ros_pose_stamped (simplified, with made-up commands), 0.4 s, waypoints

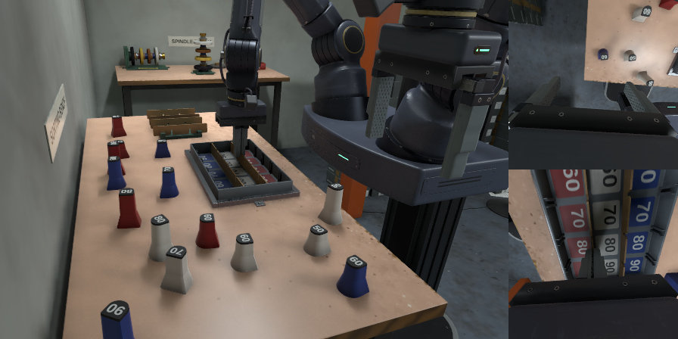R 363 -101 30, 0 -1 -100, 100 -1 0, 1. L 341 400 228, 0 0 -100, 0 -100 0, 110. Base. Camera 644 700 364, -34 -85 -41, -93 35 5
right_pose: {position: {x: 0.3634, y: -0.1012, z: 0.0303}, orientation: {x: 0.711, y: 0.704, z: -0.006, w: 0.004}}
right_gripper: {position: 0.0012}
left_pose: {position: {x: 0.3410, y: 0.4001, z: 0.2283}, orientation: {x: -1.000, y: 0.000, z: 0.001, w: 0.000}}
left_gripper: {position: 0.1100}
base: {forward: 0.0000, left: 0.0000, turn_left: 0.000}

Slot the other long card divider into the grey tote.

right_pose: {position: {x: 0.3632, y: -0.1008, z: 0.0277}, orientation: {x: 0.709, y: 0.706, z: 0.001, w: -0.001}}
right_gripper: {position: 0.0222}
left_pose: {position: {x: 0.3405, y: 0.3998, z: 0.2284}, orientation: {x: -1.000, y: 0.000, z: 0.000, w: 0.000}}
base: {forward: 0.0002, left: -0.0004, turn_left: 0.000}
